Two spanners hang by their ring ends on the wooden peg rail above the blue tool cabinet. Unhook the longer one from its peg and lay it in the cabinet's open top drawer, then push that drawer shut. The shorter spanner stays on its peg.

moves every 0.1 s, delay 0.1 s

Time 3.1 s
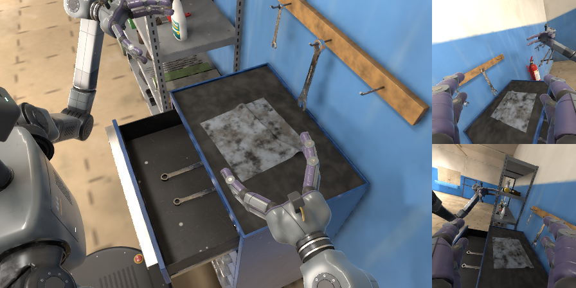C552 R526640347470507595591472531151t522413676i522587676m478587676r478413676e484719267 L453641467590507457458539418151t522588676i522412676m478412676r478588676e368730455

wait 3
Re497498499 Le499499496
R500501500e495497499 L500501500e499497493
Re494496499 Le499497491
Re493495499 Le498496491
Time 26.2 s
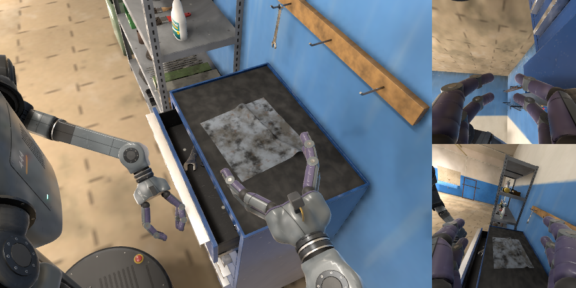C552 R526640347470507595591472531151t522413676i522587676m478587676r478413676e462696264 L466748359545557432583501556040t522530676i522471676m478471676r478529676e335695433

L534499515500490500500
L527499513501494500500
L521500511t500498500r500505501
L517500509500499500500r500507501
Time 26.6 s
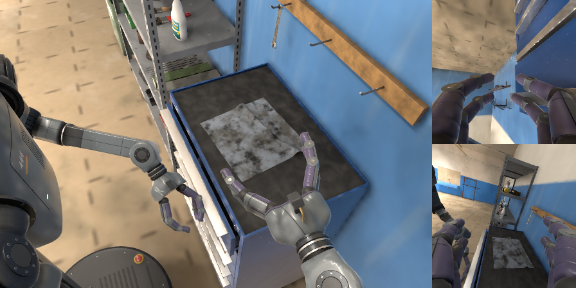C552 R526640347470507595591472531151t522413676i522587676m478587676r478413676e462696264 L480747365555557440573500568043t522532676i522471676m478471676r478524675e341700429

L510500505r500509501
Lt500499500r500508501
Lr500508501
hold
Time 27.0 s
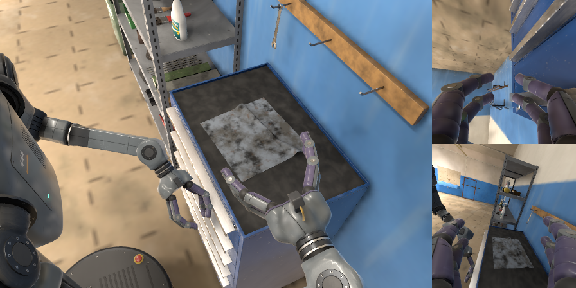C552 R526640347470507595591472531151t522413676i522587676m478587676r478413676e462696264 L485748368556557440573500568041t522530676i522471676m478471676r478527675e344701429

L500499500t500504500i500495500m500495500r500512501
L494496498t500512500i500487500m500487500r500522500
L486492494t500514500i500486500m500486500r500527500
L476487490r500524499
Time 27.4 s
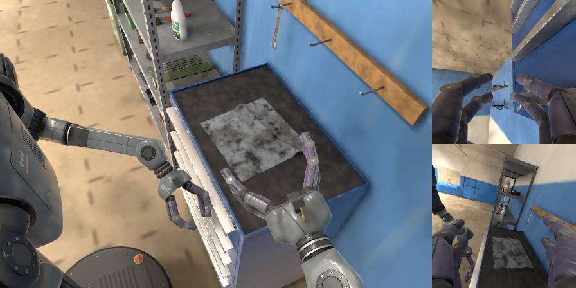C552 R526640347470507595591472531151t522413676i522587676m478587676r478413676e462696264 L484747367556557440573500569050t522535676i522466676m478466676r478534676e343701429

L468484486i500495500r500506500
L466482484r500494500
L468483485r500490501e472485500
L475487488e478487499
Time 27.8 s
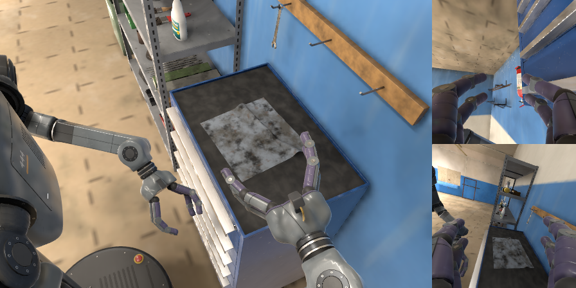C552 R526640347470507595591472531151t522413676i522587676m478587676r478413676e462696264 L471740362556557441573500569069t522544676i522456676m478456676r478552676e333695431

L483492492r500496500e486491501
L492496496
L498499499
hold
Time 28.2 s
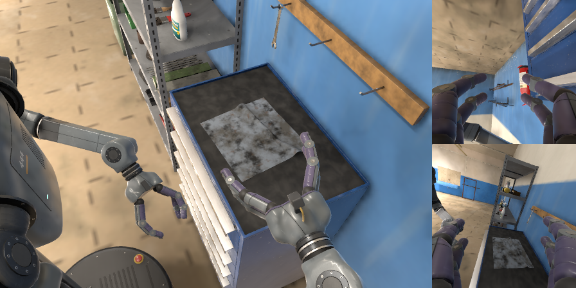C552 R526640347470507595591472531151t522413676i522587676m478587676r478413676e462696264 L463736358556557441573500569069t522544676i522456676m478456676r478545676e326691431

hold
hold
hold
hold
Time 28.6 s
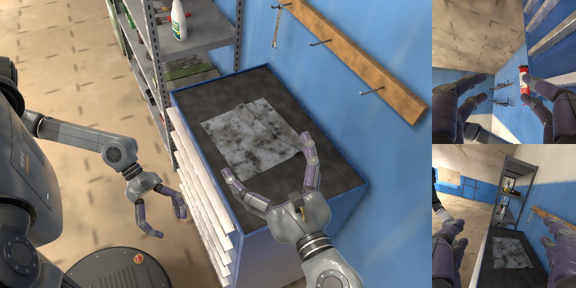C552 R526640347470507595591472531151t522413676i522587676m478587676r478413676e462696264 L463736358556557440573500568069t522544676i522456676m478456676r478545676e326691431

hold
hold
hold
hold
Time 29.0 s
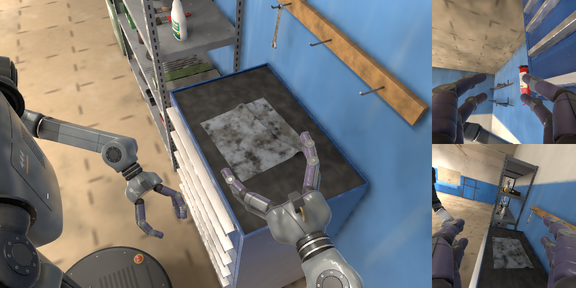C552 R526640347470507595591472531151t522413676i522587676m478587676r478413676e462696264 L463736358556557440573500568069t522544676i522456676m478456676r478545676e326691431

hold
